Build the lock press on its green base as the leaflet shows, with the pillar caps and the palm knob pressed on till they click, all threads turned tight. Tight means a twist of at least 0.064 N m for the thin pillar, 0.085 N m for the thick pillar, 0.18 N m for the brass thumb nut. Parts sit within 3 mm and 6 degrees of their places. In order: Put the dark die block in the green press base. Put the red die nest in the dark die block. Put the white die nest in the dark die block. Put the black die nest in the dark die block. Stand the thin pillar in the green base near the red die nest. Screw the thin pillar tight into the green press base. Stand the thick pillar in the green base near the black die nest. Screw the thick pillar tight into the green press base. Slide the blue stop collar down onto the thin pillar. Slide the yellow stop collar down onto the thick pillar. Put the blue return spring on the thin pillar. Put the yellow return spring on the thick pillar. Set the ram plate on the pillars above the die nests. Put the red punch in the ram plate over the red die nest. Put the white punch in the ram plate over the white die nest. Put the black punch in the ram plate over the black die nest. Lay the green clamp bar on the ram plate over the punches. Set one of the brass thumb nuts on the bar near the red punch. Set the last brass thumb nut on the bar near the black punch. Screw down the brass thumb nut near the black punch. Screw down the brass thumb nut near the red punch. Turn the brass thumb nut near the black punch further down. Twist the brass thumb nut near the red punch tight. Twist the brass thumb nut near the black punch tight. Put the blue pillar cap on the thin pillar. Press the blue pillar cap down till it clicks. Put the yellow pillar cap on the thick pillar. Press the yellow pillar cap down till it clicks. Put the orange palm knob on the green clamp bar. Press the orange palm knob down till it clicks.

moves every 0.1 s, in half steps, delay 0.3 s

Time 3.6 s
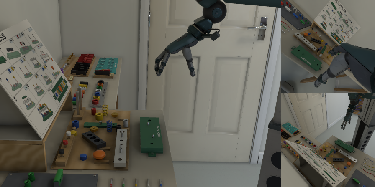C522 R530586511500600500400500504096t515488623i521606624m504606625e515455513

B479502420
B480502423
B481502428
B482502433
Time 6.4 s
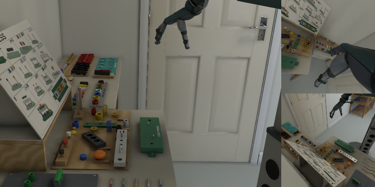C522 R525566540497600501410497544096t515488623i521606624m504606625e558428530

R453452426503478505500
R466462430501482504500
R479472444499486504500
R489484466499492502500
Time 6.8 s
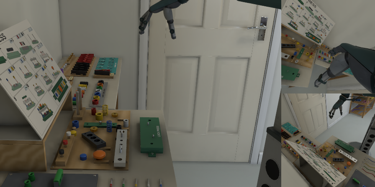C522 R511555529493600502405493530096t515488623i521606624m504606625e561419518

hold
hold
hold
hold
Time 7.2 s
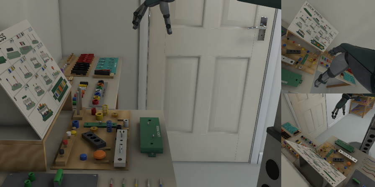C522 R507550519492600502403491522096t515488623i521606624m504606625e563415511

hold
R500500500
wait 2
R500502500
R500510500e500510500
R500522500e500522500
R502532501e502534501
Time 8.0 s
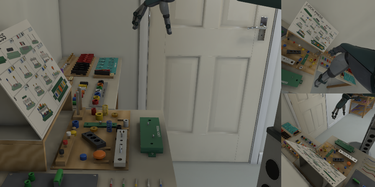C522 R507550519492600502403491522096t515488623i521606624m504606625e563415511

R500540500e500540500
R500550500e493550502
R500554500e491552502
R500548500e496546501
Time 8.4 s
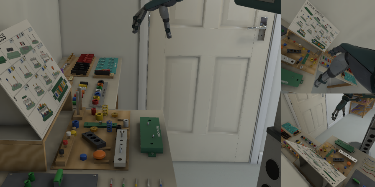C522 R507554519492600502403491522096t515488623i521606624m504606625e563419511

R500542500e500542500
R502540501e500540500
R502540501e502540501
R500540500e502540501
